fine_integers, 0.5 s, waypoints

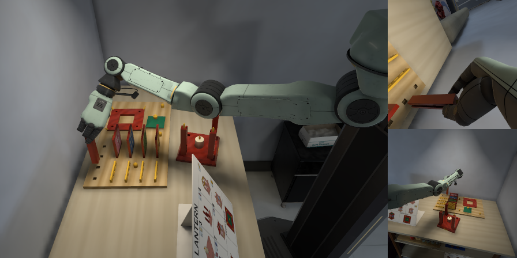R 776 -373 180, 49 -12 -86, 29 96 4, 9, tips 19 35 148, 21 71 150, 8 54 76, -14 51 68. Base. Camera 648 402 846, -24 -71 -66, -96 29 3
77581,-37262,17985,3987,25792,-572,870,1929,3475,14832,2125,7148,14996,844,5363,7554,-1365,5121,6754,0,0,0

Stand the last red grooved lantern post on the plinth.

77561,-37309,30627,3987,25797,-572,0,2022,4782,14457,2335,5806,14568,843,5365,7515,-1360,5048,6798,13,1,-3
